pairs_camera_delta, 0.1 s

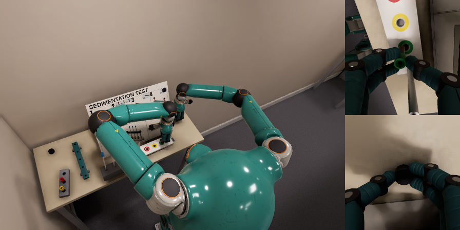R 21 7 1287, -14 60 79, 42 76 -50, 17, tips 0 -17 145, 12 16 146, -12 17 146. L -49 118 1104, -15 62 77, -26 -78 57, 5, tips 0 11 145, 12 -11 146, -12 -11 146. Base. Camera 1888, 14 -60 -79

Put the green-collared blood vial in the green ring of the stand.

R: position x=+0 y=+0 z=+0 grip=-15 thumb thumb_x=+0 thumb_y=+9 thumb_z=-3 index index_x=+0 index_y=-7 index_z=-3 middle middle_x=+0 middle_y=-7 middle_z=-3 | L: position x=-1 y=-7 z=+4 rotation rx=-0.7 ry=-0.3 rz=+0.1 grip=-5 thumb thumb_x=+0 thumb_y=-7 thumb_z=-3 index index_x=+0 index_y=+6 index_z=-2 middle middle_x=+0 middle_y=+7 middle_z=-3 | base forward=+0 left=+0 turn_left=+0.0
